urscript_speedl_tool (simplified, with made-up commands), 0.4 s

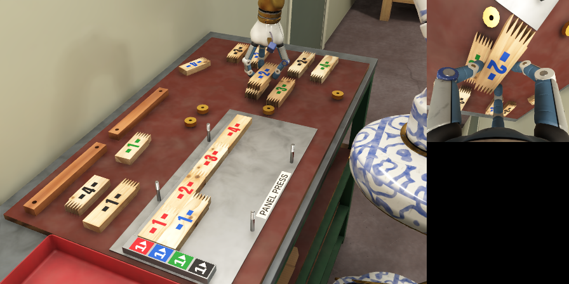R 116 622 1208, -7 100 4, -88 -8 48, 53, tips 0 -36 147, 29 18 146, -28 18 146. Base. Camera 722, -2 58 81, 100 3 0

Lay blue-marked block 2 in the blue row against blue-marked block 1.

speedl(in_tool([0.273, -0.057, -0.004, -0.01, 0.00, -0.03]), a=5)
rq_move(186)
set_thumb([0.000, 0.000, 0.000])
set_index([0.000, 0.000, 0.000])
set_middle([0.000, 0.000, 0.000])
set_base([0.000, 0.000, 0.000])
